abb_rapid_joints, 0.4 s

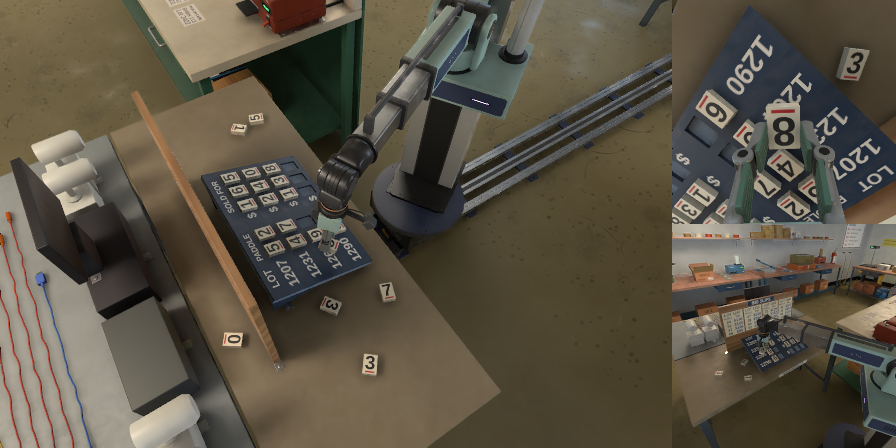R joints 5 92 121 121 -3 -84 -106, 780 -76 122, 13 -6 -99, 97 19 12, 33. Torso joints 682. Base. Camera 1271 192 1100, -47 -23 -85, -44 90 0
MoveAbsJ [5.0,92.1,121.1,121.1,-3.1,-84.1,-105.9], vmax, fine, tool0;
g_MoveTo 32.6;
Set_torso [681.6];
Set_base [0.0,0.0,0.0];

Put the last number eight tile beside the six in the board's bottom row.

MoveAbsJ [10.1,89.9,78.6,78.6,-2.9,-82.2,-146.1], vmax, fine, tool0;
g_MoveTo 0.0;
